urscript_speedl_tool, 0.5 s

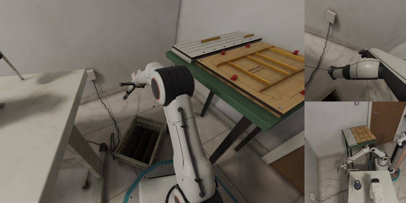R -129 682 742, -7 100 -2, -16 1 99, 136, tips 108 29 153, 35 188 154, 6 191 166, -22 190 153, -45 144 147. Base. Head -8 45. Camera 1090, 0 71 71, 100 0 0

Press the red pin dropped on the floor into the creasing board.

speedl(in_tool([-0.005, 0.150, 0.107, -0.09, 0.04, 0.06]), a=5)
rq_move(1)
set_thumb([-0.007, -0.003, 0.006])
set_index([0.000, 0.000, 0.000])
set_middle([0.000, 0.000, 0.000])
set_ring([0.000, 0.000, 0.000])
set_little([0.000, 0.000, 0.000])
set_base([0.000, 0.000, 0.000])
set_head([0.00, 0.00])
